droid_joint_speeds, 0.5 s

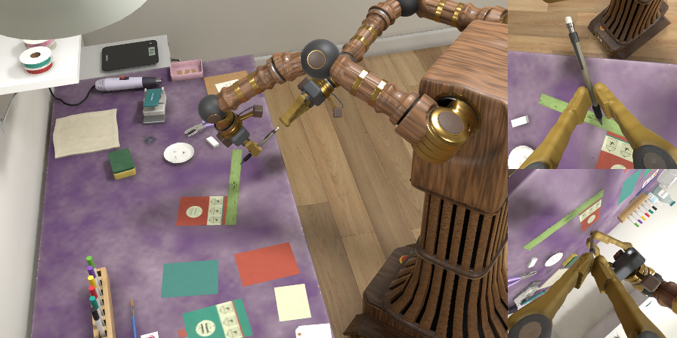R joints 97 3 77 94 46 28 -56, 472 226 184, 37 79 -50, -19 59 79, 0. L joints 116 0 -36 67 51 -87 22, 516 320 132, -21 -45 -87, -91 42 0, 5. Torso joints 299. Camera -392 1417 1360, 47 -57 -67, -81 -59 -7

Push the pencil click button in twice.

[-0.03, -0.09, -0.03, -0.13, 0.01, -0.05, -0.02, 1.00, 0.00, 0.00, 0.00, 0.00, 0.00, 0.00, 0.00, 1.00, 0.000]
